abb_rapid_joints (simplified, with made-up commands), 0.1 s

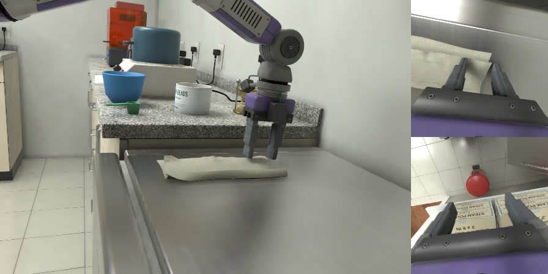R joints -36 39 -2 79 -16 74 40, 451 53 1071, 0 0 -100, 0 100 0, 94. L joints 81 42 -8 56 5 65 -89, 79 742 873, 0 -5 -100, 2 100 -5, 48. Torso joints 204. Camera 673 379 1082, -90 35 -26, 34 94 10
T_ROB_R: MoveAbsJ [-35.7,38.7,-2.5,79.3,-15.7,74.0,39.5], v10, fine, tool0;
T_ROB_R: g_MoveTo 94.0;
T_ROB_L: MoveAbsJ [80.9,42.1,-8.2,55.9,4.6,65.2,-88.6], v10, fine, tool0;
T_ROB_L: g_MoveTo 47.8;
Set_torso [204.2];

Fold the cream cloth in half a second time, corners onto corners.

T_ROB_L: MoveAbsJ [80.3,42.5,-8.7,55.3,4.9,64.8,-85.8], v50, fine, tool0;
